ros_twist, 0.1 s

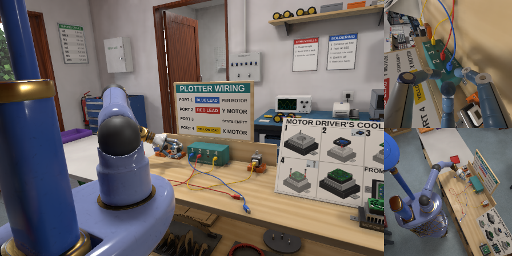R 613 188 78, 46 -76 -46, 35 63 -69, 28, tips 0 -22 140, 20 12 147, 18 -10 95. Base. Camera -372 -489 485, 83 51 -24, 51 -86 -6

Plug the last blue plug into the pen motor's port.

twist: {linear: {x: -0.027, y: 0.001, z: 0.037}, angular: {x: 0.00, y: 0.00, z: 0.00}}
gripper: {position: 0.028}
thumb: {thumb_x: 0.000, thumb_y: 0.000, thumb_z: 0.000}
index: {index_x: 0.000, index_y: 0.000, index_z: 0.000}
middle: {middle_x: 0.000, middle_y: 0.000, middle_z: 0.000}
cmd_vel: {linear: {x: 0.000, y: 0.000}, angular: {z: 0.00}}
